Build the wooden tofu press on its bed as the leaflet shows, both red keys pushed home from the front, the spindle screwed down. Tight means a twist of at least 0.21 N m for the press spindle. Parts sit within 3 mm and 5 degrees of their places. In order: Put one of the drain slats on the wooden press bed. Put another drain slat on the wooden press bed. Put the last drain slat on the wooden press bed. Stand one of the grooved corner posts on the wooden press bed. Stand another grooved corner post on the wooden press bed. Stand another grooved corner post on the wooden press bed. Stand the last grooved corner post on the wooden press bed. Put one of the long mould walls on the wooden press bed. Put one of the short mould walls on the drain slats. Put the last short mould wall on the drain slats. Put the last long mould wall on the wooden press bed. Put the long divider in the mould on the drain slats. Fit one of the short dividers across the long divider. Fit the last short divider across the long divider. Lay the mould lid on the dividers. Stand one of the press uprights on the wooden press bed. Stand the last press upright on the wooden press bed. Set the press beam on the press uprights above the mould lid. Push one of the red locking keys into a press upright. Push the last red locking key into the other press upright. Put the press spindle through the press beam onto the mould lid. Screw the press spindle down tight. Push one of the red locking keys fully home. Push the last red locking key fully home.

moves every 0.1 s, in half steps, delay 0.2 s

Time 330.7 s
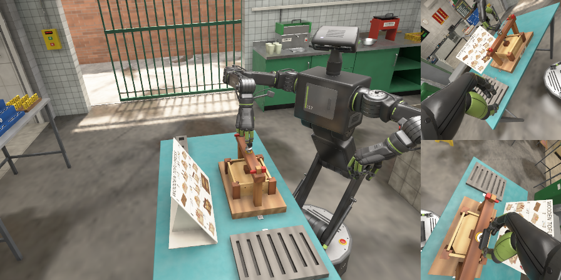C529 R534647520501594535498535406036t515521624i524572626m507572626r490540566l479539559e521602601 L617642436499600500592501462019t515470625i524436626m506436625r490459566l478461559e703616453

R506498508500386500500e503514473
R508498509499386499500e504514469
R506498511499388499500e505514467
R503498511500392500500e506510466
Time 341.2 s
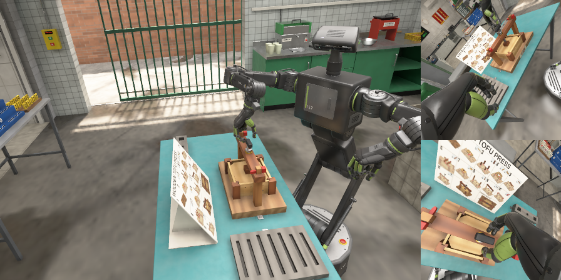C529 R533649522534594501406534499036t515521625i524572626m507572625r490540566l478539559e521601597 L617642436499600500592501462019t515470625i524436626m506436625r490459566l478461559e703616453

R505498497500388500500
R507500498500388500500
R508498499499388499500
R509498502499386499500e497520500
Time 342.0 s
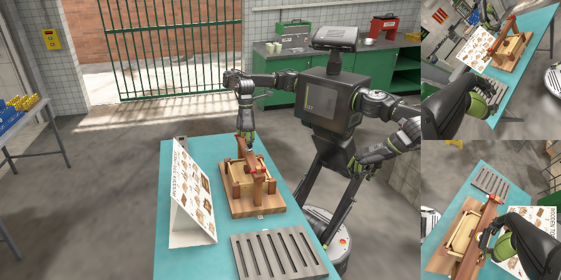C529 R533648521498594535507535407036t515521625i524572626m507572625r490540566l478539559e520607600 L617642436499600500592501462019t515470625i524436626m506436625r490459566l478461559e703616453

R506500511501388499500e505514467
R505498512500386500500e506508466
R503498511500390500500e508506464
R502500510500406500500e507506471
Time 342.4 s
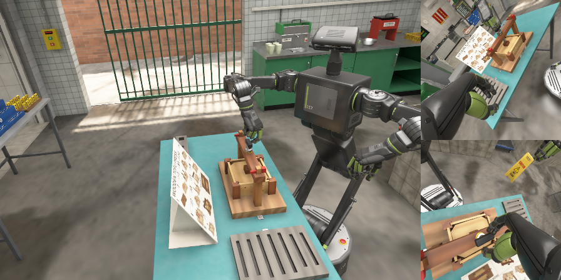C529 R534648521475594524568535435036t515521625i524572626m507572625r490540566l478539559e520611595 L617642436499600500592501462019t515470625i524436626m506436625r490459566l478461559e703616453

R502498507499428499500e506502476
R500498506500460500500
R499498504
R500498503500498500500
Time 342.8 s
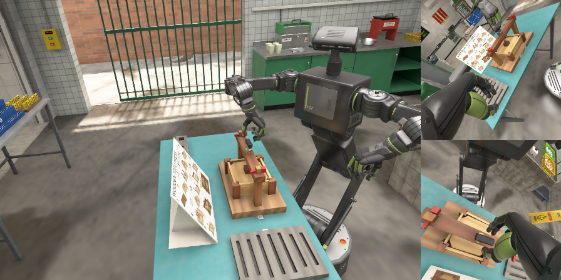C529 R534648522466594498594534504036t515521625i524572626m507572625r490540566l478539559e522612589 L617642436499600500592501462019t515470625i524436626m506436625r490459566l478461559e703617453

R500498503
hold
R500500503
R500514503500498500500
R502528504t500506500i500494500m500495500
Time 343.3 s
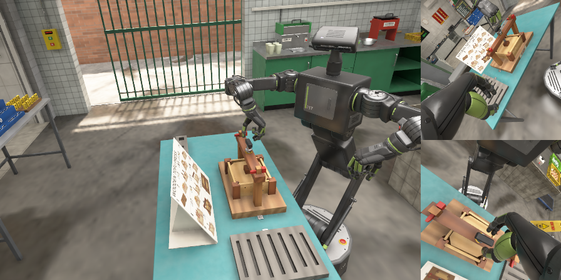C529 R534648522466594496593534510036t515521625i524572626m507572625r490540566l478539559e522612589 L617642436499600500592501462019t515470625i524436626m506436625r490459566l478461559e703617453

R502534504500498500500
R500532503500502500500t500506500i500494500m500494500
R500518500500528500500t500506500i500494500m500494500
R501506499500556500500t500501500i500494500m500494500
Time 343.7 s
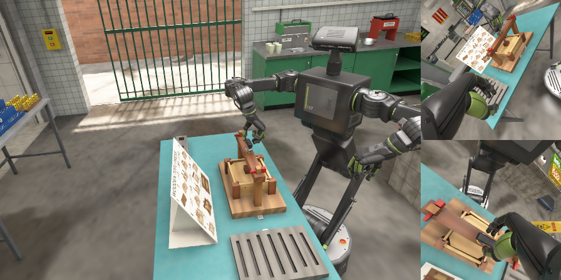C529 R534653522466594496593534511028t515525625i524568626m507569626r490540566l478539559e521615589 L617642436499600500592501462019t515470625i524436626m506436625r490459566l478461559e703617453

R500498497499584501500i500494500m500494500e494498522
R498500496499604501500i500494499m500500499
R496500496499612501500t501501499i500494500e493492532
R494500498499614499500i500494500
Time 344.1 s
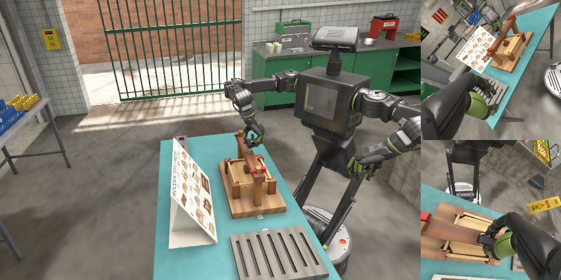C529 R534656521467594510591535475022t514526625i524561626m507564626r490540566l478539559e521616592 L617642436499600500592501462019t515470625i524436626m506436625r490459566l478461559e703616453

R491498498499614499500t502510498i499499499m499494499r500500499e495484533
R492498501500614500500t503517496i499497497m499490497r500500497l501501498
R492498503500614503500t504523494i498494497m499488496
R492498503500612503500t503520495i498492497m499488496r500500497l501501497
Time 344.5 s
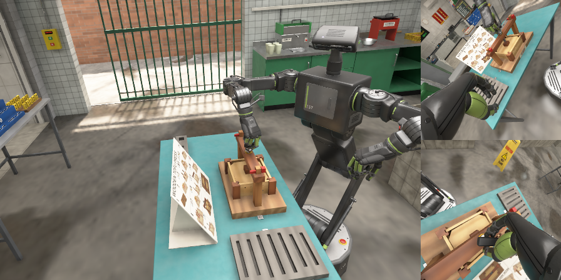C529 R534656520485594531543534416022t513524625i524557626m507565625r490540566l478539559e520614599 L617642436499600500592501462019t515470625i524436626m506436625r490459566l478461559e703616453

R493498505500614500500r500500497
R493498507500614500500i498491497l500500498e503478497
R492498509500614500500t501518495r500500497l500500498
R495498509501614501500
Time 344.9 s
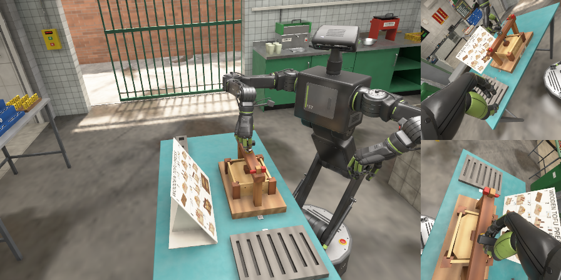C529 R533656520509594533476534409019t515528625i523558625m506564626r490540563l479540557e519611602 L617642436499600500592501462019t515470625i524436626m506436625r490459566l478461559e703616453

R496500510501614501500r500501497l500501498
R499500510500612500500e505486473
R499500510501594499500r500501497l500501498
R502498510501574499500t501514497i499493498m500492497
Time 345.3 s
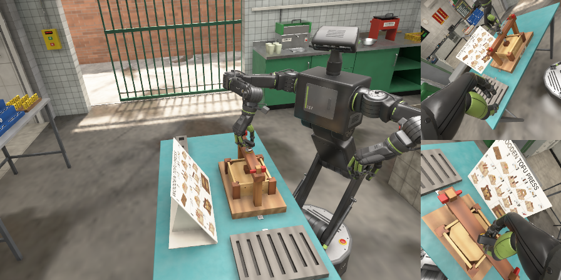C529 R532656521532594511412534468019t515528625i523558625m506564626r490541560l479540554e520608599 L617642436499600500592501462019t515470625i524436626m506436625r490459566l478461559e703616453

R502498507500542500500t500505499i500498499m500497499r500499500l500499500
Rt500499500i500501500m500501500r500499502l500499501
Rt500497500i500504500m500503500r500500502
Rt500496500i500505500m500505500
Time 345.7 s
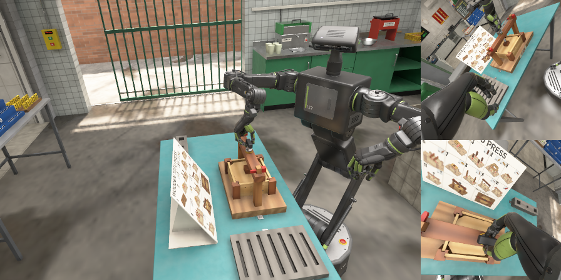C529 R532656521533594493408534518020t514527625i523558625m506564626r490541557l478541552e521606595 L617642436499600500592501462019t515470625i524436626m506436625r490459566l478461559e703616453

Rt500493499i500514499m500509499r500500503l501500503
Rt501497499i500511500m500507499r500500504l501499504
Ri500507500m500503499
R500496503t501501500m500499500r500500503l500499503
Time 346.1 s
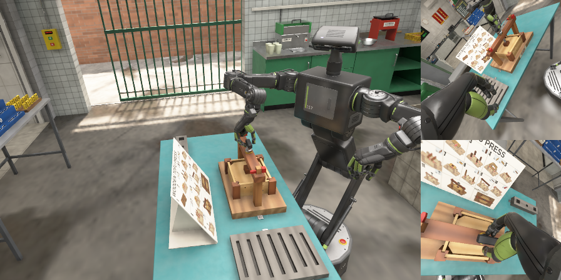C529 R533656522533594493408534519027t514523625i523562625m506569626r490541559l478540553e521606595 L617642436499600500592501462019t515470625i524436626m506436625r490459566l478461559e703616453

R500482503t500501500
R500468503500496500500r500500502l500500502e504470501
R500462500500472500500r500500502e506460505
R501466499500444500500e503472511
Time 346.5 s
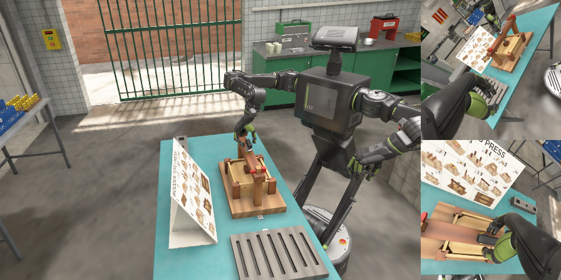C529 R533655522533594493408534519036t515521624i523572625m506572625r490541564l478539558e521606595 L617642436499600500592501462019t515470625i524436626m506436625r490459566l478461559e703616453

R500478497499416499500e498494520
R501490496499398499500
R503498497500390500500
R505500497500386500500
